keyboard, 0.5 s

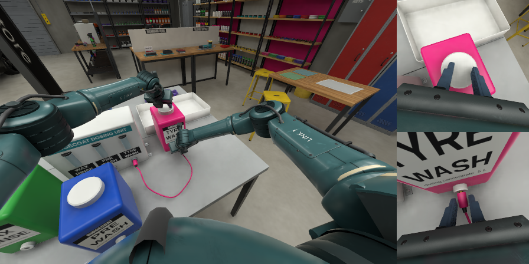R -107 545 476, -26 84 48, 89 0 46, 25. L -163 341 582, 5 79 60, 100 0 -9, 36. Base. Head -15 42. Camera 588, 0 67 75, 100 0 0

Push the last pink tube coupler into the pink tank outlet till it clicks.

R> d10 f3 s21 q1
